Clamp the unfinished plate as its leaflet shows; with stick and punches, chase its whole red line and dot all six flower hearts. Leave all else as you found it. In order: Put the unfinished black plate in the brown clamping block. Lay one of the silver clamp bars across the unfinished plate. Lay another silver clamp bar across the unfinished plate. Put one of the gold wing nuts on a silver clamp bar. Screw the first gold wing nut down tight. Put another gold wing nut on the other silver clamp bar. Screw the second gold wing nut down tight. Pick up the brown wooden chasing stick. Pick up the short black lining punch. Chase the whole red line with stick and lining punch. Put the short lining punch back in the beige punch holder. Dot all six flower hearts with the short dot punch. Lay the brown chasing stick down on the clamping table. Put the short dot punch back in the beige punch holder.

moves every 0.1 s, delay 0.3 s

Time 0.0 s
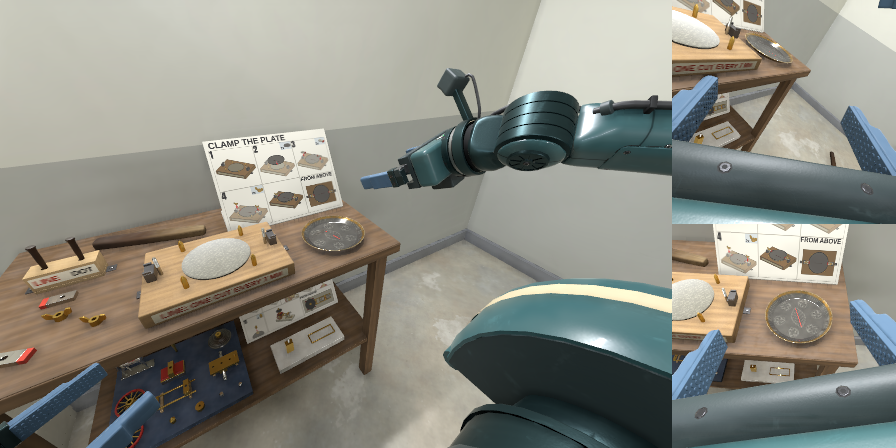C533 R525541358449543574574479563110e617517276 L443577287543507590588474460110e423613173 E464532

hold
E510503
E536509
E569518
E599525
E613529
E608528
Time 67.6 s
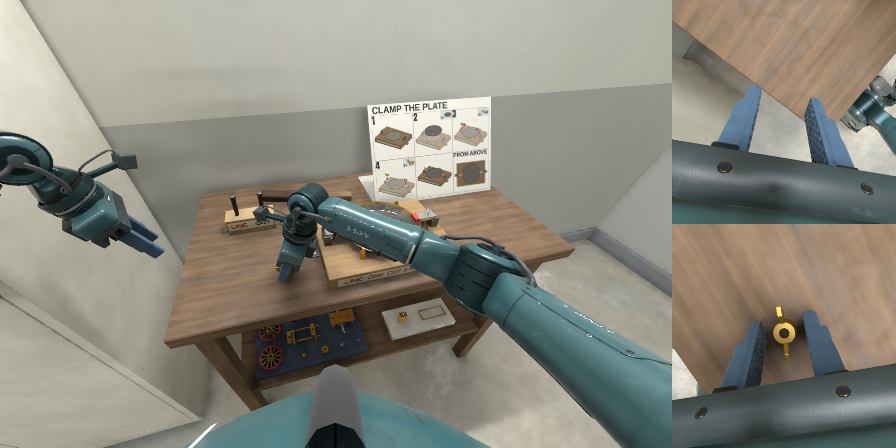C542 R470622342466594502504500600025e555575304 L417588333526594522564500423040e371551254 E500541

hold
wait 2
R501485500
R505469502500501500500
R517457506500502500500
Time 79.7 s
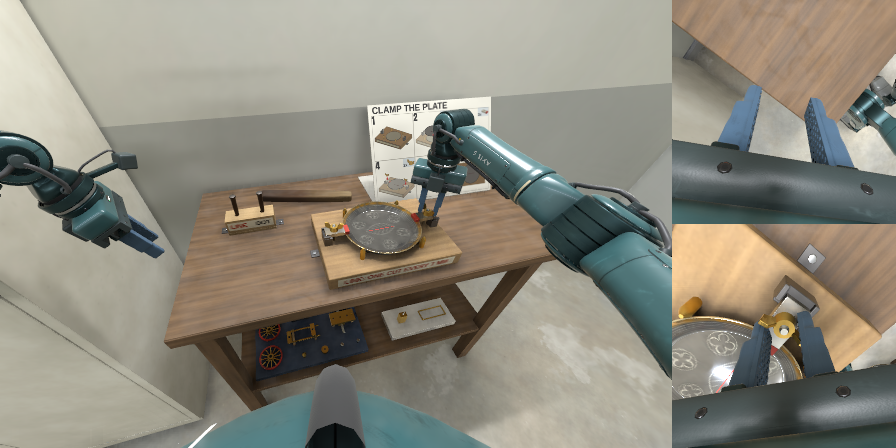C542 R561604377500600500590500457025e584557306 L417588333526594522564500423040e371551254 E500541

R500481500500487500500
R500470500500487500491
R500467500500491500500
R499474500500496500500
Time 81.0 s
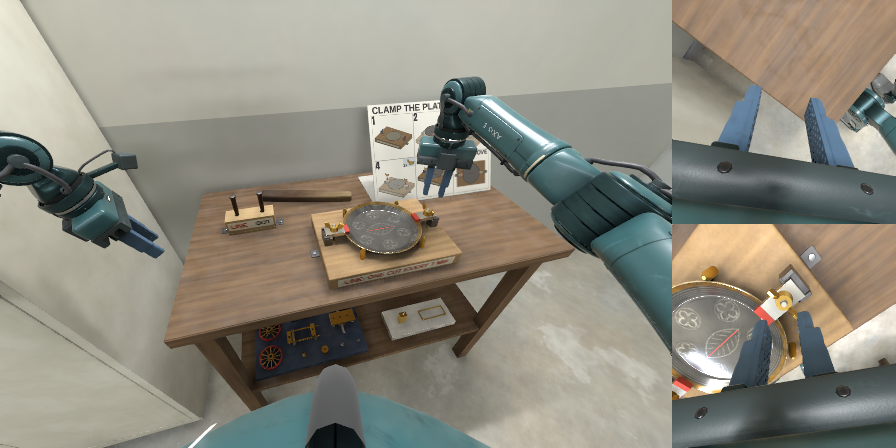C542 R561589377501600500597499476025e584550307 L417588333526594522564500423040e371551254 E500541

B517474543
B520471550
B522468556
B523466560
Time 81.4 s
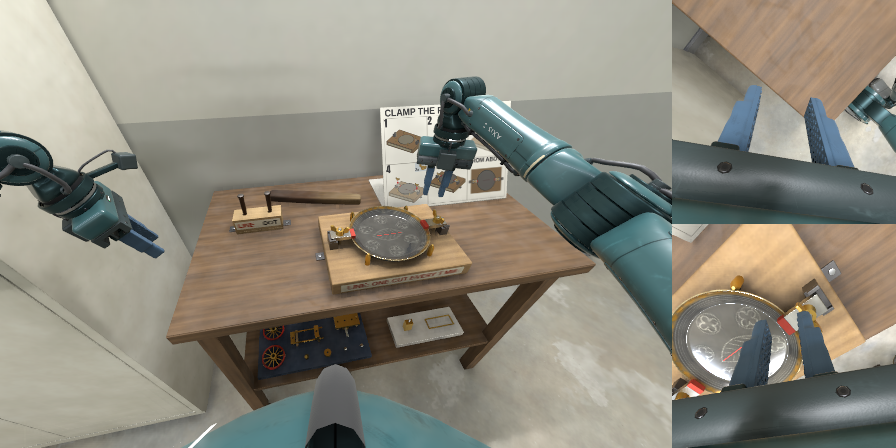C542 R561589377501600500597499476025e584550307 L417588333526594522564500423040e371551254 E500541

B524464562
B524464562
B524465560
B522468556
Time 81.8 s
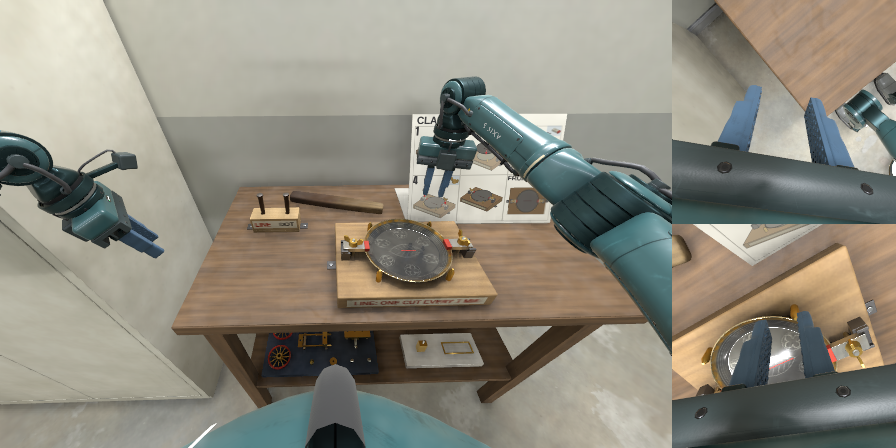C542 R561589377501600500597499476025e584549307 L417588333526594522564500423040e371551254 E500541

B520471551
B517475545
B514479536
B510484527
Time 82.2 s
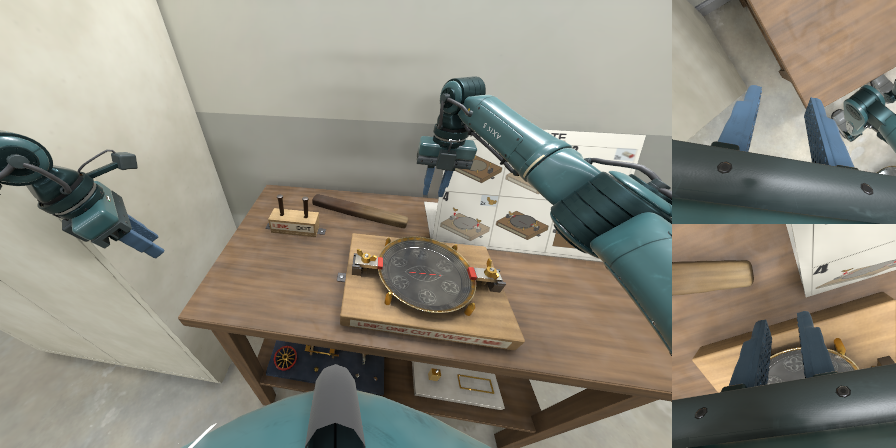C542 R561590377501600500597499476025e584549307 L417588333526594522564500423040e371551254 E500541

B506490516
B502497507
hold
hold
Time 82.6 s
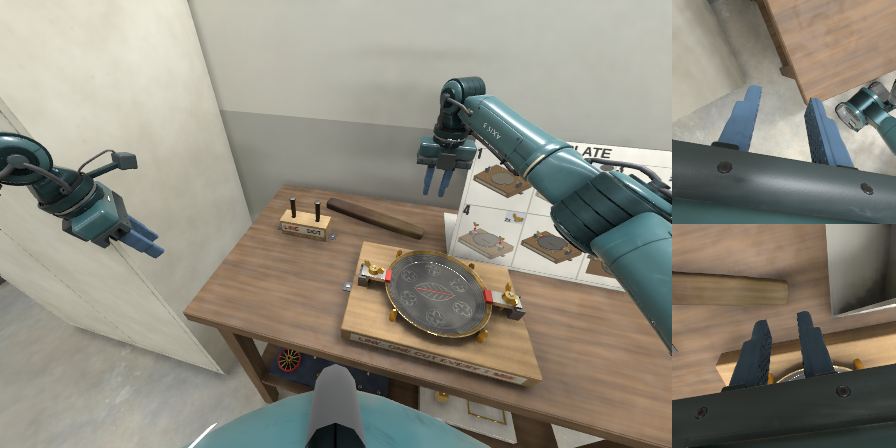C542 R561590377501600499597499476025e584549307 L417588333526594522564500423040e371551254 E500541

hold
hold
hold
R499501500501499500540
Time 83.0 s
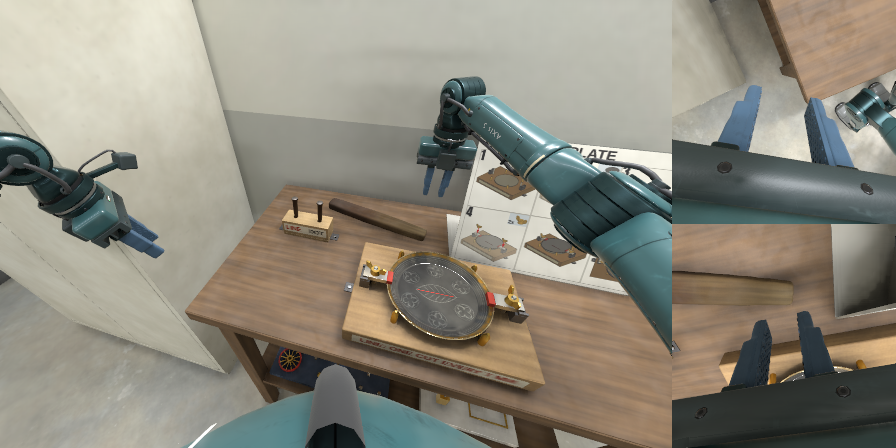C542 R561589377501600500597499476025e584549307 L417588333526594522564500423040e371551254 E500541

R497504502504492502540
R494508505507485503540
R491511507510479504540
R488512508512475505540
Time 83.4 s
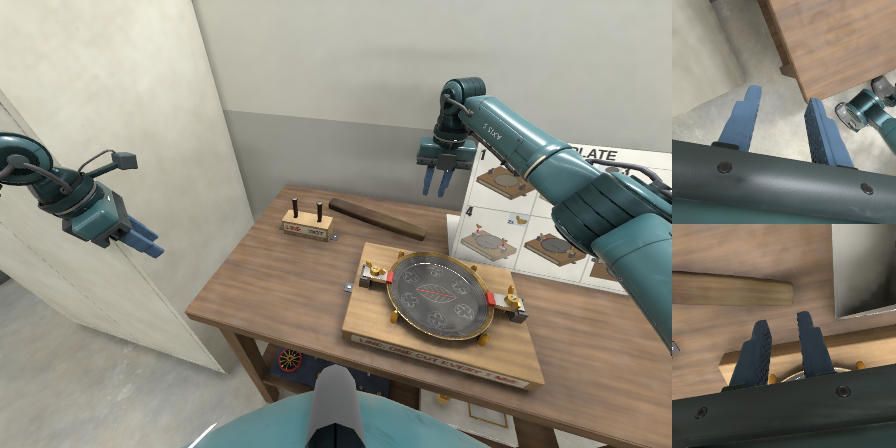C542 R560590377500600502598501480025e585550306 L417588333526594522564500423040e371551254 E500541

R487512508513474506540
R487513507513474506532
R487513507513474506500
R487512507513473506500
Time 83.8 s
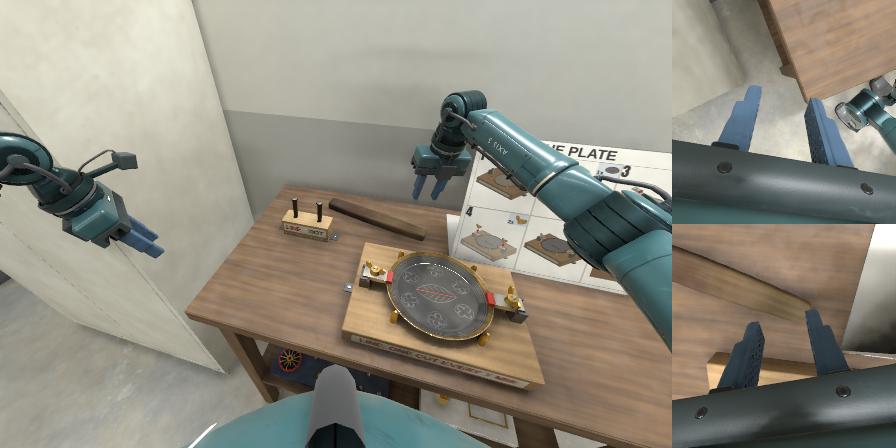C542 R556595380490598516599508515047e591556303 L417588333526594522564500423040e371551254 E500541

R487512507513474506500
R487512506513474506500
R487512506513474506500
R487511505513474505500
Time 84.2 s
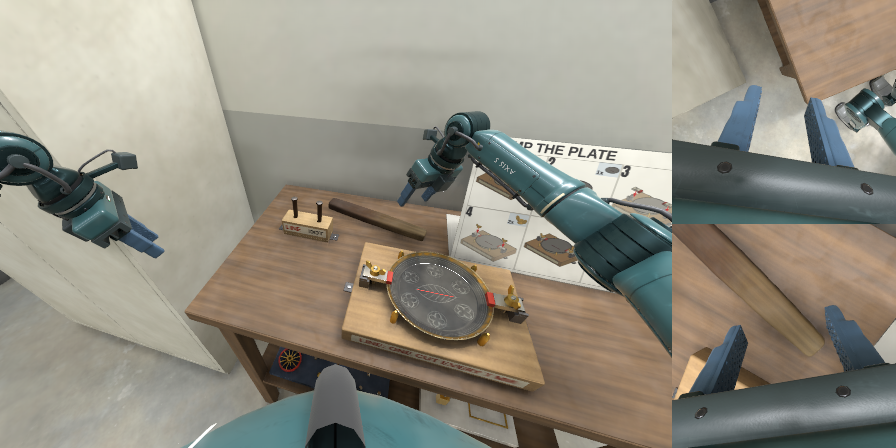C542 R550600383473593527585509552070e595562300 L417588333526594522564500423040e371551254 E500541

R488510504512477505500
R490509503510480504500
R494505502506488503500
R497502501
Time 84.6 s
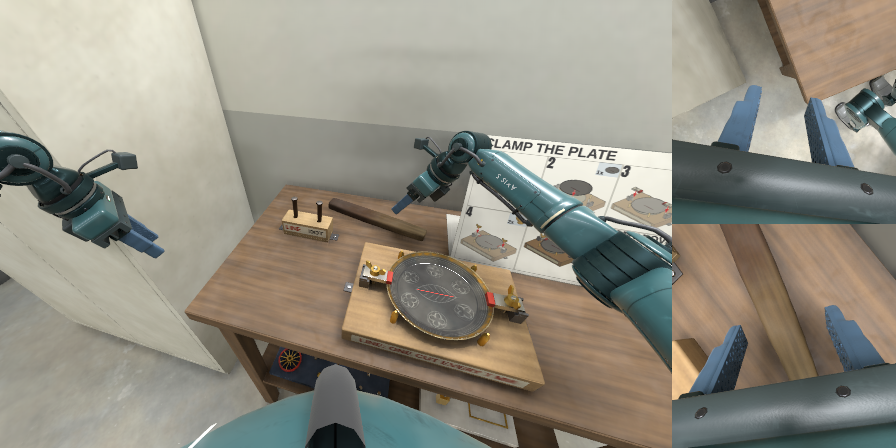C542 R545605385456585530560503580070e595567298 L417588333526594522564500423040e371551254 E500541

hold
hold
R493507502500500500486
R486514504
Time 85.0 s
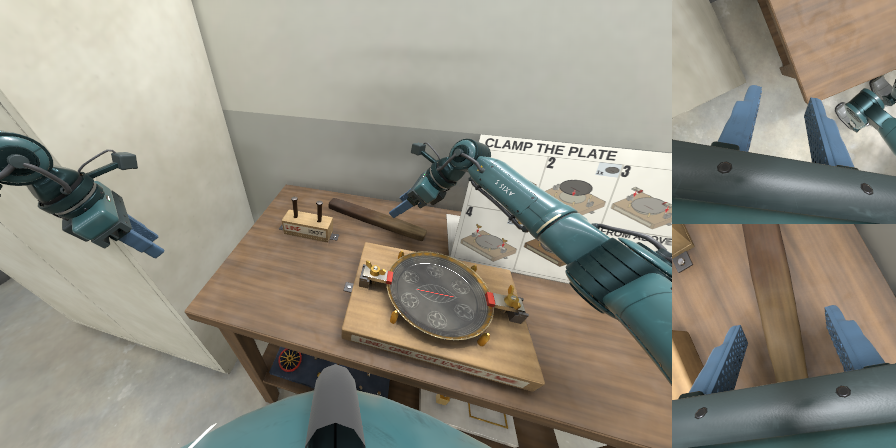C542 R543606386450582529551500586070e594568298 L417588333526594522564500423040e371551254 E500541

R481521506500499499500
R482524506
R486524504500499500500
R493522502
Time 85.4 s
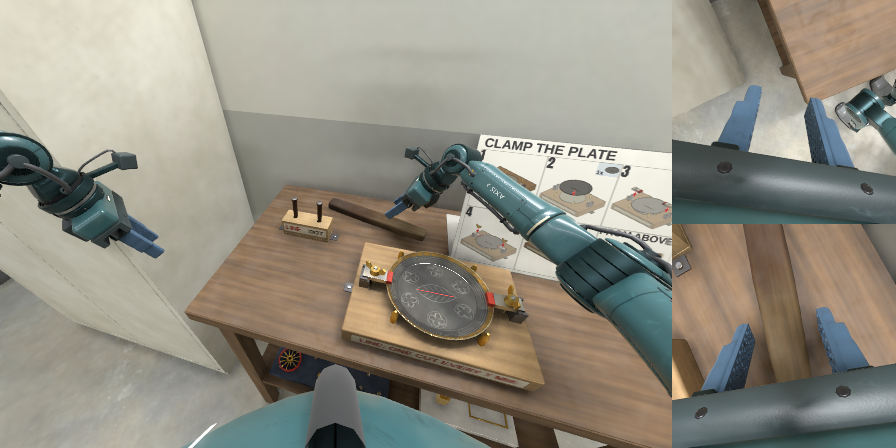C542 R539611387451582529551500586056e590570299 L417588333526594522564500423040e371551254 E500541

R498513500
hold
hold
hold
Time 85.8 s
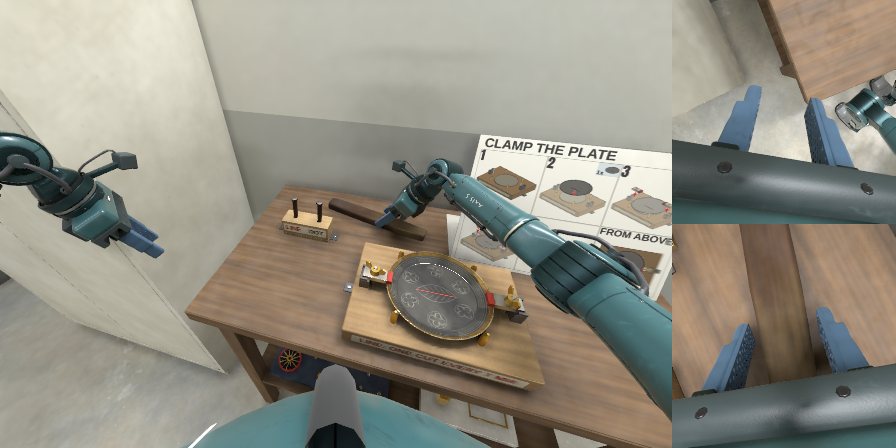C542 R535620388450582529550500587056e585573300 L417588333526594522564500423040e371551254 E500541

hold
R501502500
R500504500
R500505500
R500505500
R500505500
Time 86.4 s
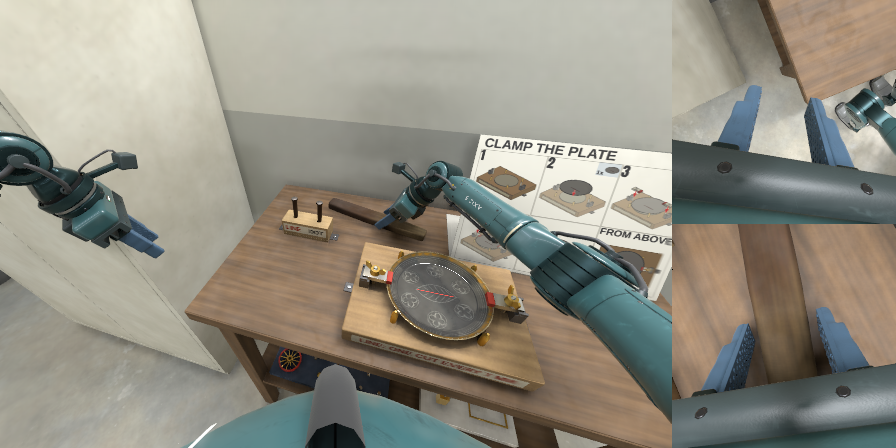C542 R535620388450582529550500587056e585573300 L417588333526594522564500423040e371551254 E500541

R499505500
R499505500
R500500500
hold
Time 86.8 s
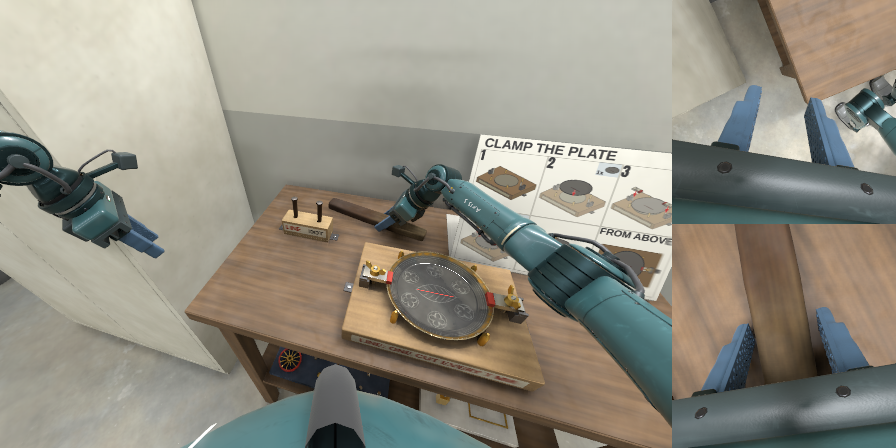C542 R535622388450582529550500587056e585573300 L417588333526594522564500423040e371551254 E500541

hold
hold
hold
hold
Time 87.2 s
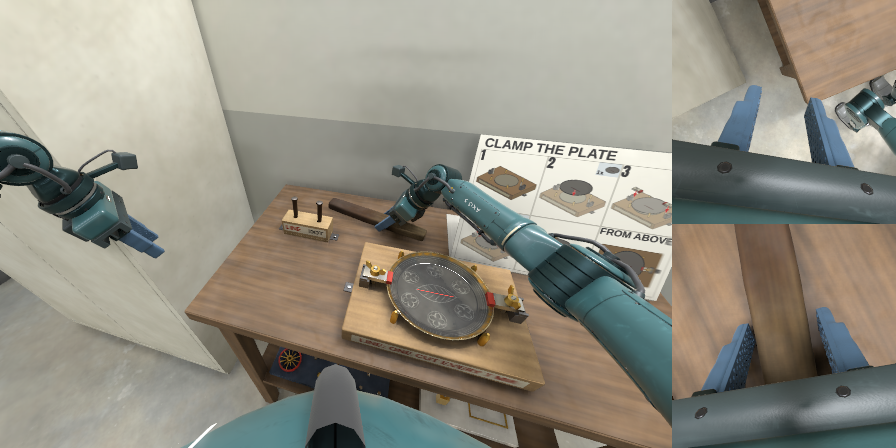C542 R535622388450582529550500587056e585573300 L417588333526594522564500423040e371551254 E500541

R499500500500500500460
R499500500500500500460
R499500500500500500460
R500500500500500500460
R500500500500500500490
R500500500500500500490
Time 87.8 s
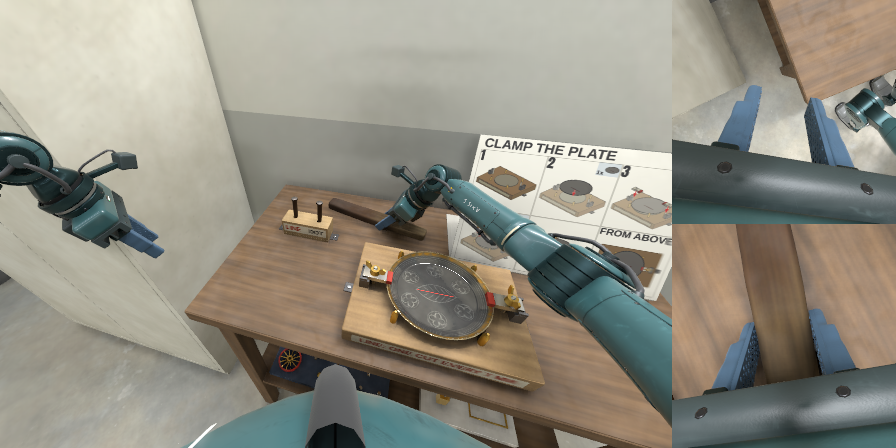C542 R535622388451582529550500587044e585573300 L417588333526594522564500423040e371551254 E500541

R500500500500500500490
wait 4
R500486500
R499472498499500501500
R496458489496500506500
R492455477491500511500
R488457464485500516500
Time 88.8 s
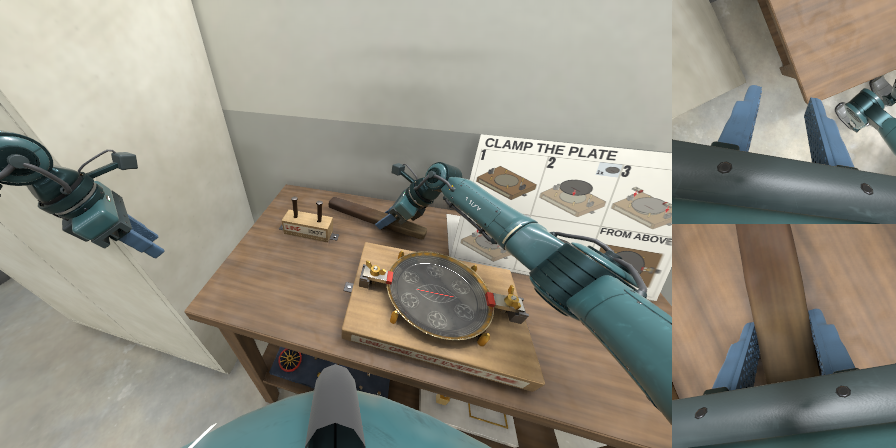C542 R534617388450582528550501587044e586571300 L417588333526594522564500423040e371551254 E500541

R485461456481500520500
R484464452480500522500
R484463451480500523500
R485463451479500523500
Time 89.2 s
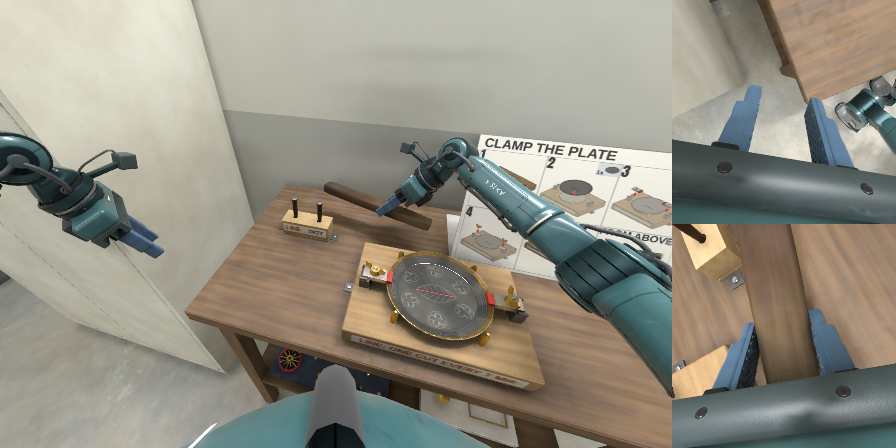C542 R530600374435574514548527584044e594570297 L417588333526594522564500423040e371551254 E500541

R485463452479499523500
R485462452479499523500
R485461453479500523500
R486461454479500523500
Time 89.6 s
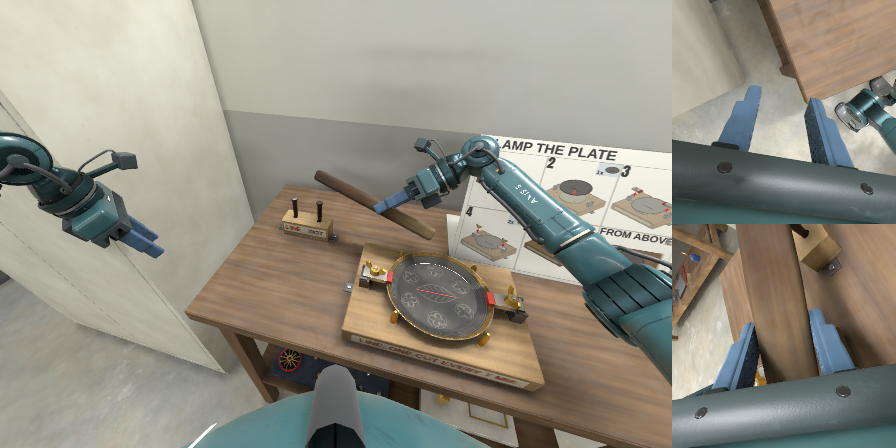C542 R524585355414551495534563570044e601576290 L417588333526594522564500423040e371551254 E500541

R486461454480500523500
R487461454480500523500
R488462455480499522500
R490466461482499520500e501522476
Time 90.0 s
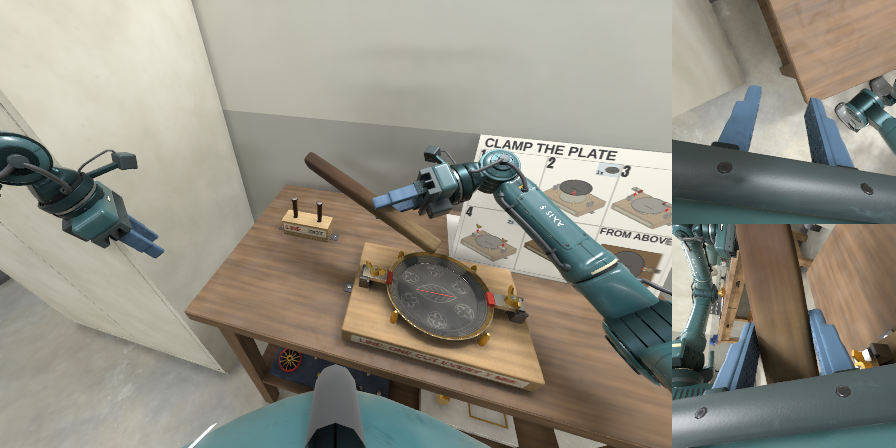C542 R518569335403519485510587548044e606584281 L417588333526594522564500423040e371551254 E500541

R491472468485499516500e498519479
R495483481491500510500
hold
hold
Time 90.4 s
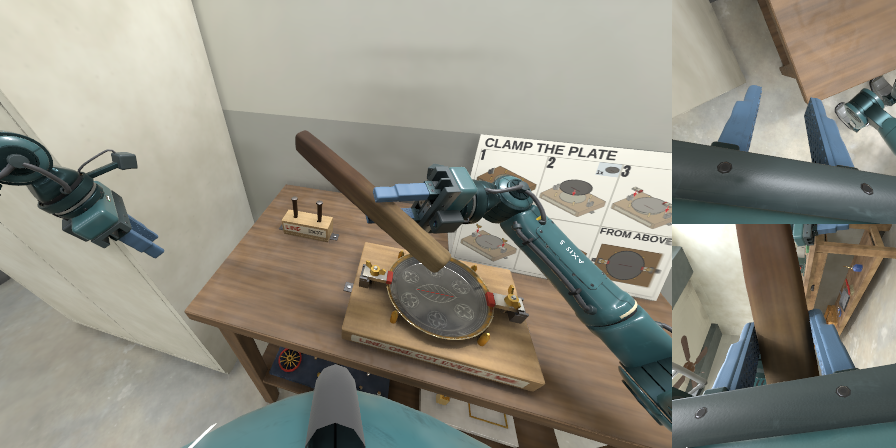C542 R514555319402487484484596523044e607592271 L417588333526594522564500423040e371551254 E500541

hold
hold
B496496495
B490490487
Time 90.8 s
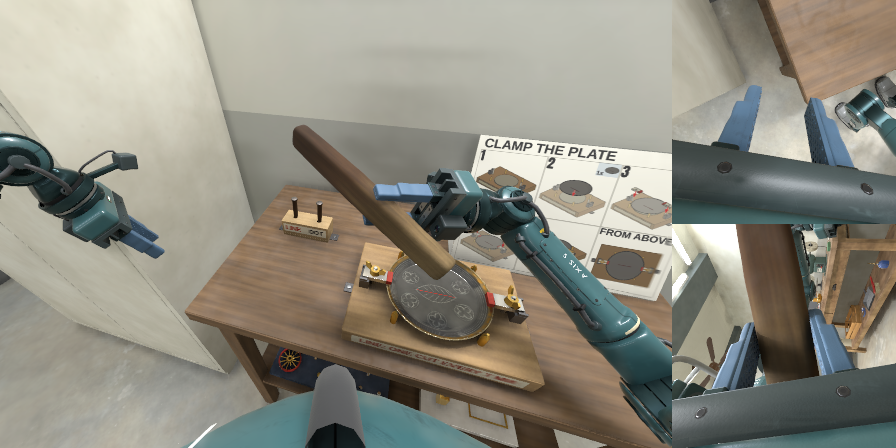C542 R513554317402484485481596521044e607593269 L417588333526594522564500423040e371551254 E500541

B482482478
B476476471
B470471464
B466469459
B464467457
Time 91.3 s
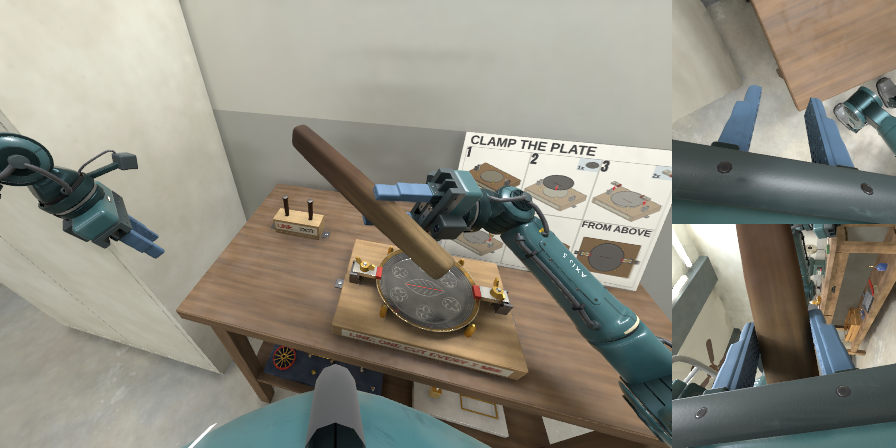C542 R513554317402484485481596521044e609593266 L417588333527594522564500423040e373551254 E500541

B465467458
B467469460
B471472464
B476477470
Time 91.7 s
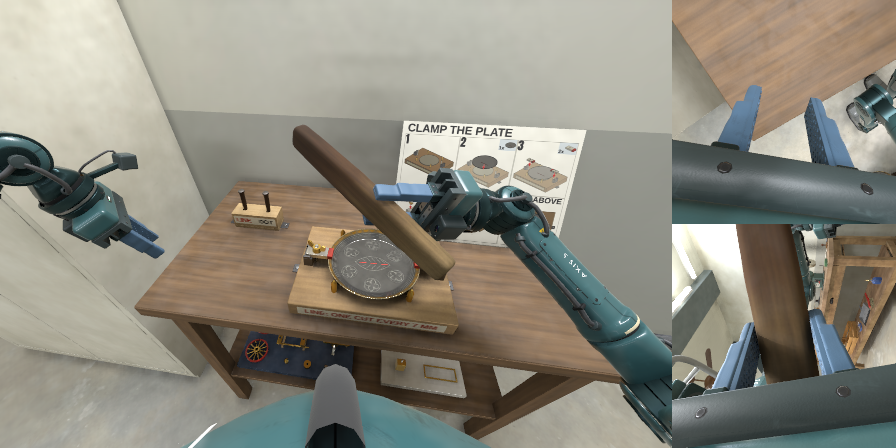C542 R513554317402484485481596521044e610593266 L417588333526594522564500423040e373551254 E500541

B482483478
B489490487
hold
hold
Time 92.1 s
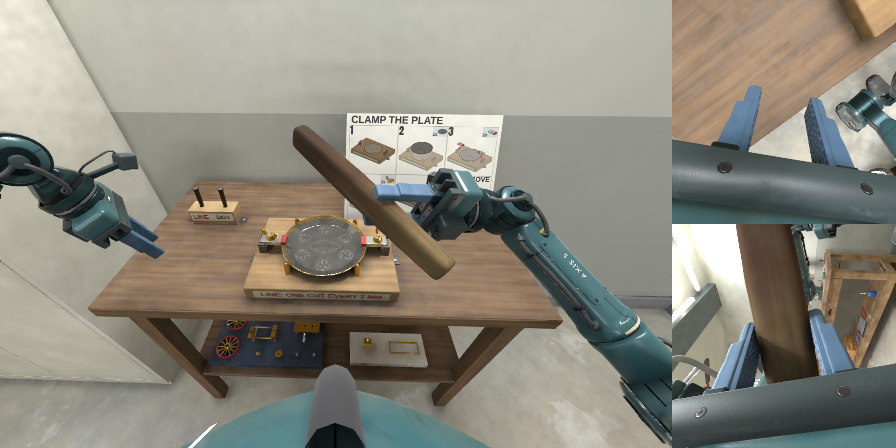C542 R513554317402484485481596521044e608593268 L417588333526594522564500423040e372551254 E500541

hold
hold
hold
L495503513505494498496
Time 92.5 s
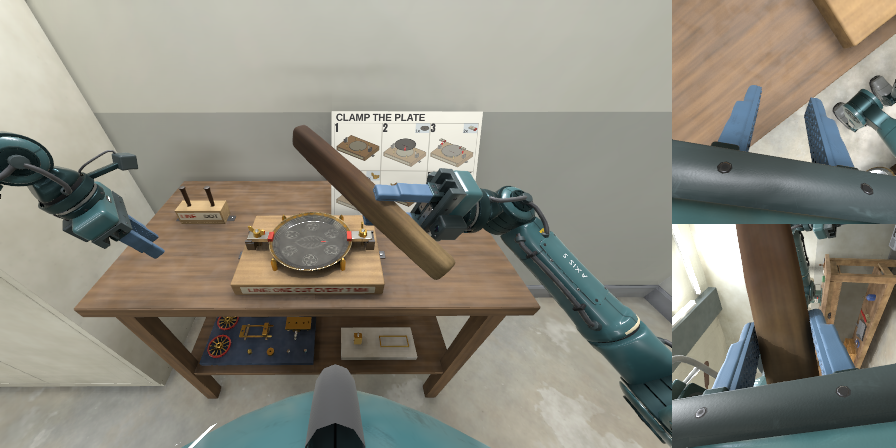C542 R513554317402484485481596521044e607593269 L417588333526594522564500423040e371551254 E500541

L490507526510487496500
L485509537514482494500
L483510542516479493500
L482510544517478492500
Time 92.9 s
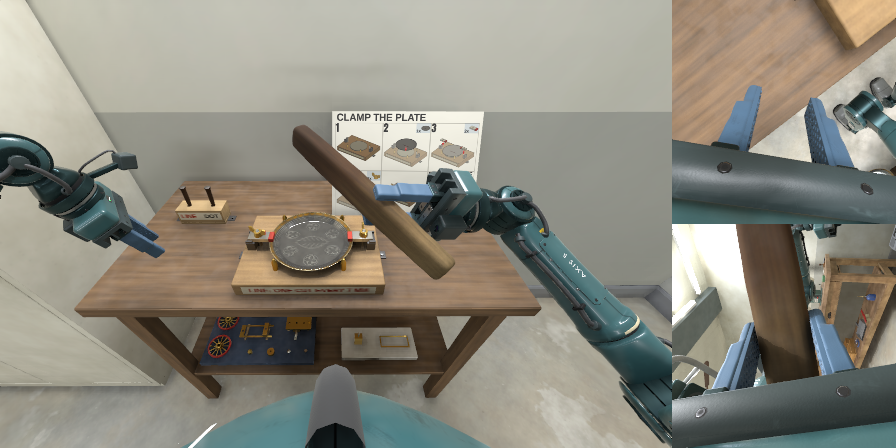C542 R513554317402484485481596521044e607593269 L416589336527592528568502427036e371552253 E500541

L482510544517478492500
L481509544517478492500
L481509544518478492500
L481509543518477493500
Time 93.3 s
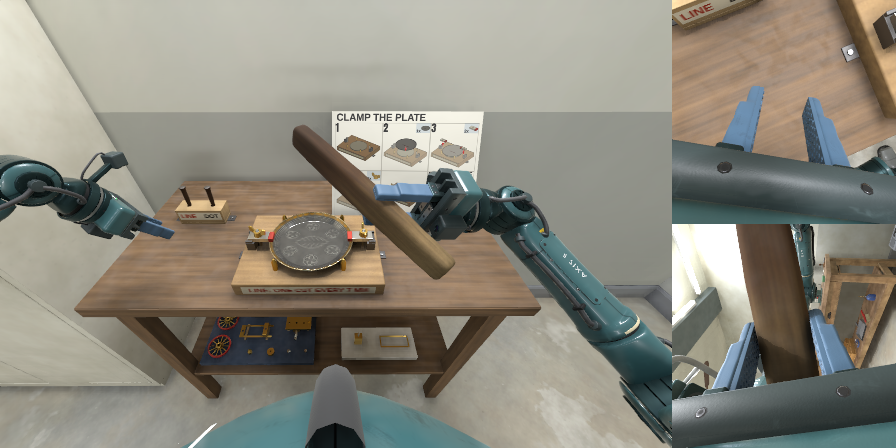C542 R513554317402484485481596521044e607593269 L409593354524581554587507451036e371555253 E500541

L481510542517478493500
L484512540514482493500
L488515537511486495500
L493517531506492498500
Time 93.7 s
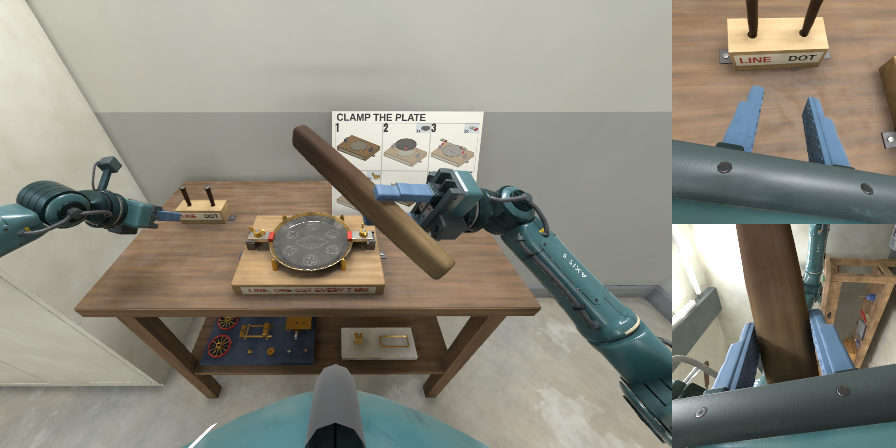C542 R513554317402484485481596521044e607593269 L401596372510563577598505483036e374562258 E500541

L497517525
L499510515501499500500
L501504505
hold
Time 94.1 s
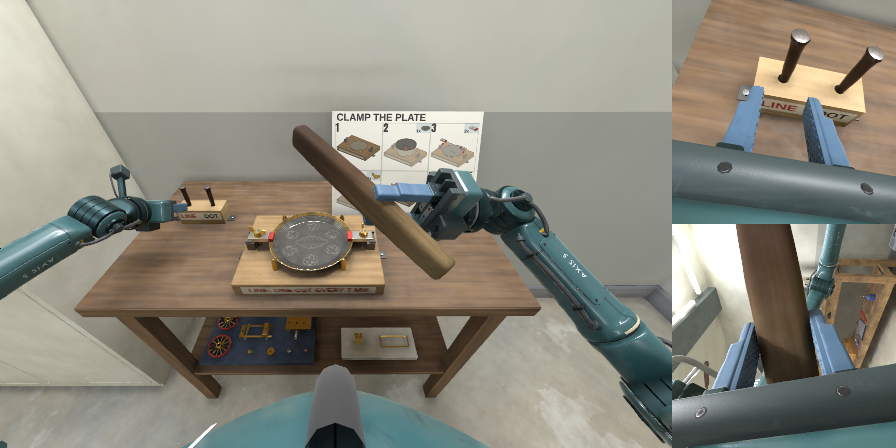C542 R513554317402484485481596521044e607593269 L396603386501552585600500499036e381571266 E500541

hold
L502503510500500500492e505499510
L504505520
L504504525
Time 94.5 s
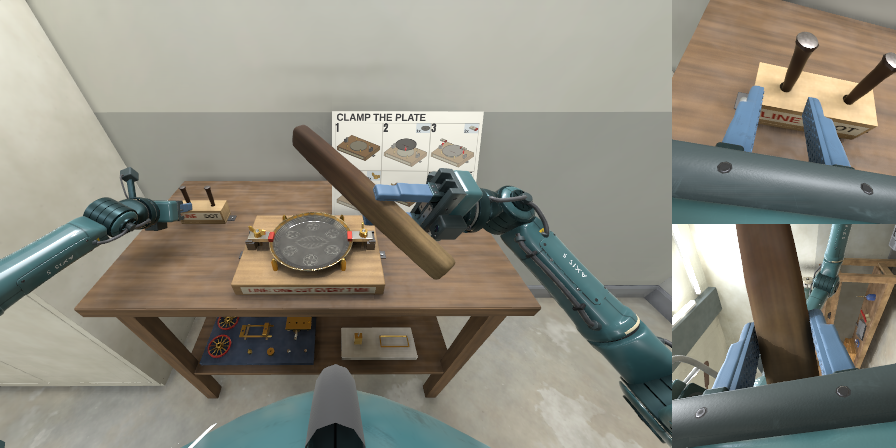C542 R513554317402484485481596521044e607593269 L397605389500552586600500500036e382572268 E500541

L502503521
L500500513
hold
hold
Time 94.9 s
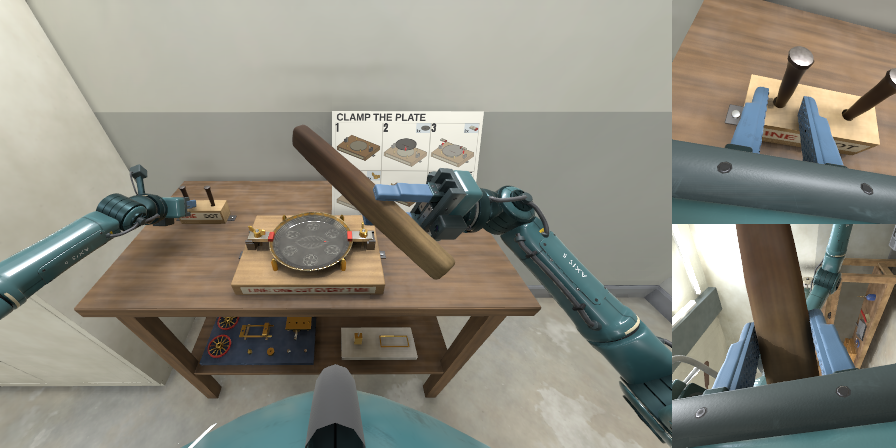C542 R513554317402484485481596521044e607593269 L398606396500552586600500500028e387573276 E500541

L500500500500500500472
hold
L500500500
hold
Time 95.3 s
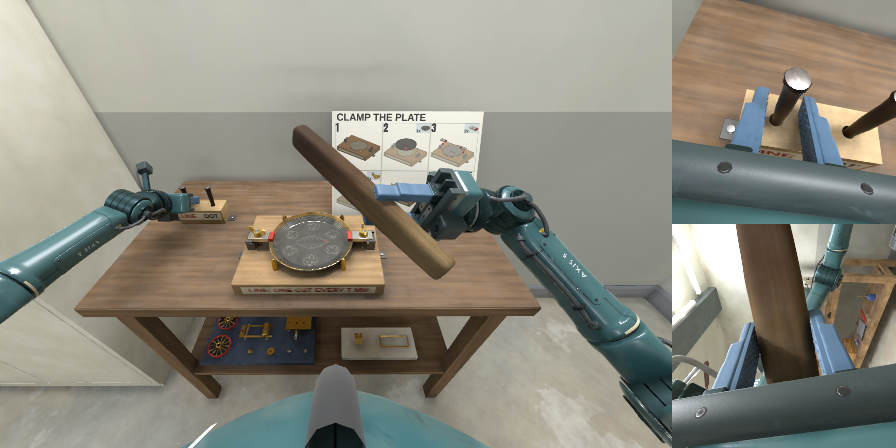C542 R513554317402484485481596521044e607593269 L398606399500552586600500500028e388573277 E500541

hold
hold
hold
hold
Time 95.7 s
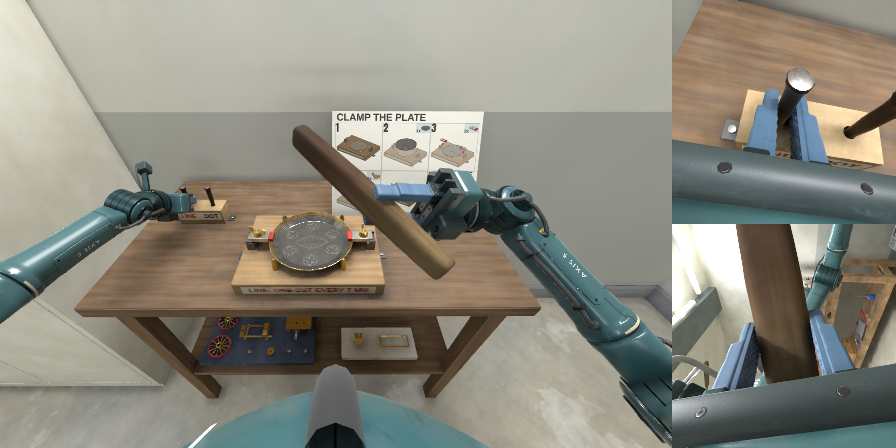C542 R513554317402484485481596521044e607593269 L398606399500552586600500500012e388573277 E500541

R509499509 L501487500
R517498519 L501473500
R522498523501499501500 L502461500500501500500
R520498521 L504459498500503500500
R512498513 L511455495501506500500
R504499505 L520453491501510500500
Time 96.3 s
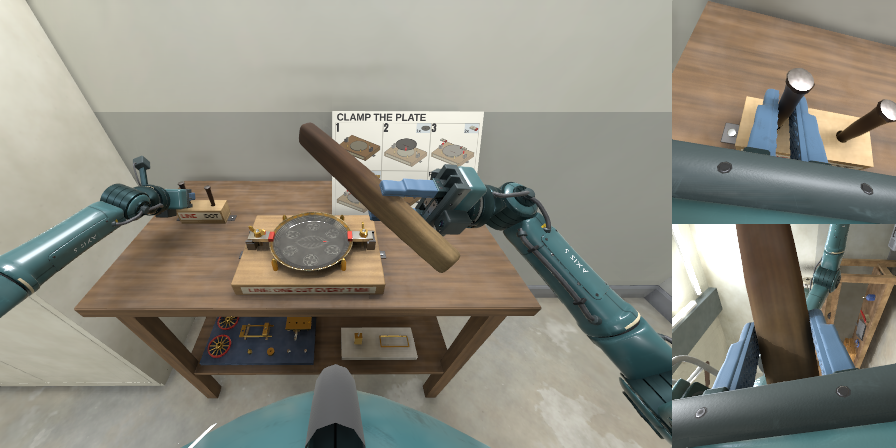C542 R518553322403484485481596521044e607591271 L398599399500552586600500499012e387569277 E500541

L528464486500514500500
L535478483500517499500
L540491480500519499500
L542497479500519499500
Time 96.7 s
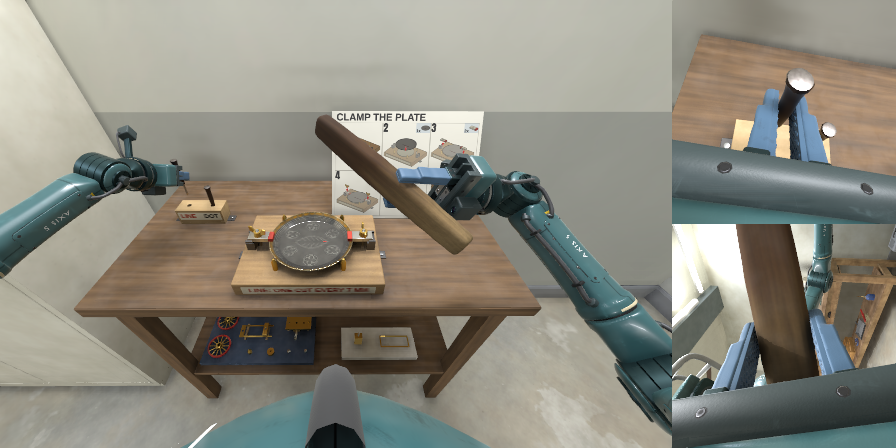C542 R522553327403483484480596521044e607590273 L404581396509551585599501489012e383563275 E500541

L544500477500519500500
L544501477500519500500
L543501477500519499500
L544501477500519499500
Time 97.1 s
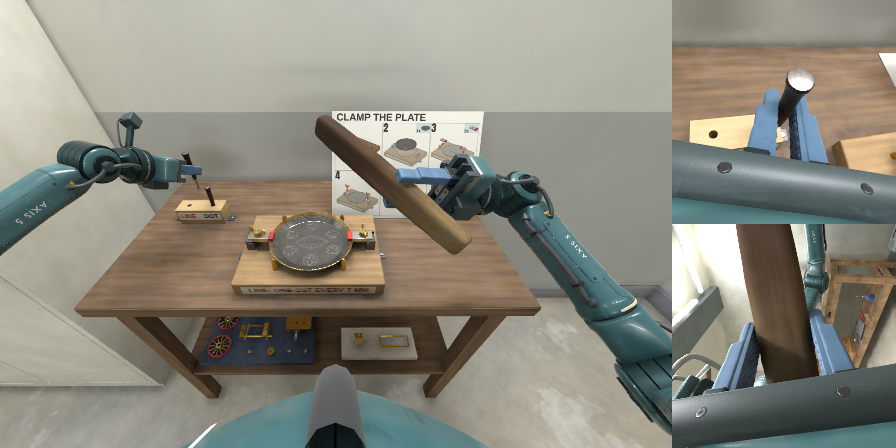C542 R522553327403483484480596521044e607590273 L421577387532551580593500463012e381563272 E500541

L543500477500519499500
L544500476500519500500
L542500476500519500500
L543500476500519499500
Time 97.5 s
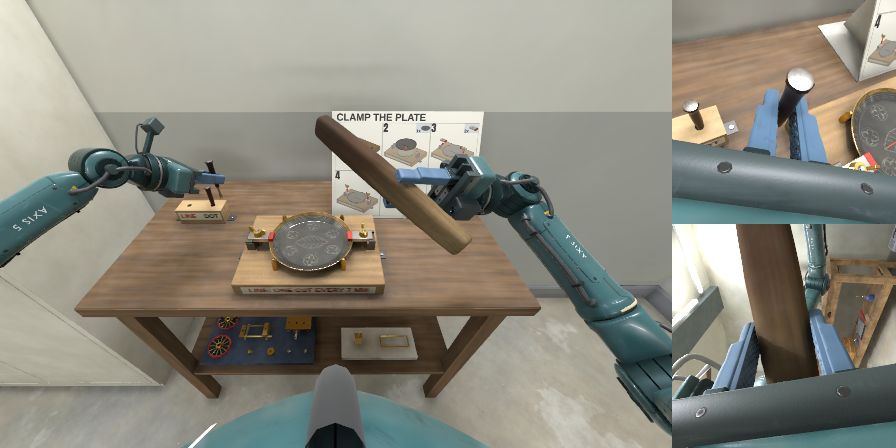C542 R522553327403483484480596521044e607590273 L439578377552551568579500439012e381565272 E500541

L542501476499519499500
L542502476499519500500
L538506478500519500500
L535511479500519500500
